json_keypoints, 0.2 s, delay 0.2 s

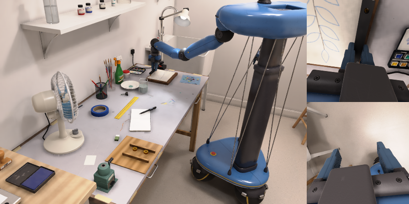R 364 -410 861, 36 -24 -90, -80 -57 -16, 80. L 653 435 820, 0 0 -100, 72 70 0, 17. Base. Camera -1271 1244 1660, 81 -34 -48, -38 -93 2
{"right": {"points": [321.4, -380.7, 968.9, 404.5, -381.4, 869.0, 324.3, -438.6, 852.6]}, "left": {"points": [653.6, 435.6, 940.0, 666.5, 448.3, 819.9, 639.9, 422.6, 820.0]}, "base": [0.0, 0.0, 0.000]}

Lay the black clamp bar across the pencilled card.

{"right": {"points": [321.3, -380.7, 968.9, 404.4, -381.4, 869.0, 324.3, -438.6, 852.6]}, "left": {"points": [655.6, 436.2, 933.9, 662.6, 443.2, 813.8, 648.0, 429.1, 813.9]}}
